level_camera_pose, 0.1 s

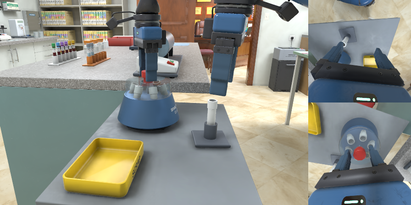R -17 133 647, 0 100 1, -29 0 96, 56. L 132 109 458, -5 100 4, -38 1 -92, 94. Base. Camera 271, 0 31 95, 100 0 0
R496533412500600501471500596056 L533527365495600504462501408094 B500500500

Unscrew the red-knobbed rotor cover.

R496533412500600501471499596016
